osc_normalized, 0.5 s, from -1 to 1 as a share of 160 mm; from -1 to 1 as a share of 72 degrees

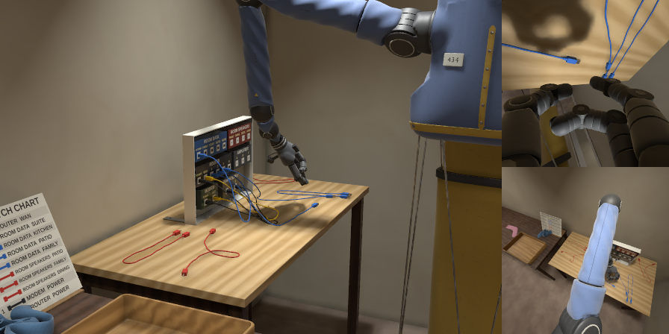R 7 -662 956, -58 28 -76, -78 -45 43, 4, tips 0 -31 174, 15 16 177, -15 -25 119. Base. Camera 2126 533 1573, -80 -55 -23, -57 82 0

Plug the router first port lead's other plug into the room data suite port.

[-0.157, 0.089, -0.193, -0.007, -0.011, 0.441, 0.95, 0.000, 0.000, 0.000, 0.000, 0.000, 0.000, 0.000, 0.000, 0.000, 0.000, 0.000, -0.001]
